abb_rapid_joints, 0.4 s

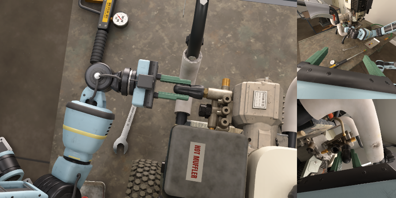R joints 68 21 -37 93 -53 -82 85, 676 -335 292, 71 -71 0, 69 69 19, 26. L joints 85 40 -13 120 -85 86 -27, 500 159 479, 27 -82 -50, -96 -17 -24, 110. Torso joints 253. Camera 438 -536 1134, 17 26 -95, 81 -59 -2
T_ROB_R: MoveAbsJ [67.9,21.1,-37.0,92.6,-52.5,-82.1,85.4], vmax, fine, tool0;
T_ROB_R: g_MoveTo 26.2;
T_ROB_L: MoveAbsJ [85.1,39.6,-13.0,119.7,-85.1,85.6,-27.5], vmax, fine, tool0;
T_ROB_L: g_MoveTo 110.0;
Set_torso [253.3];

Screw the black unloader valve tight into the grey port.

T_ROB_R: MoveAbsJ [63.8,14.8,-28.2,92.7,-58.4,-75.5,131.9], vmax, fine, tool0;
T_ROB_R: g_MoveTo 0.3;
T_ROB_L: MoveAbsJ [85.2,39.6,-13.0,119.6,-85.0,85.7,-27.4], vmax, fine, tool0;
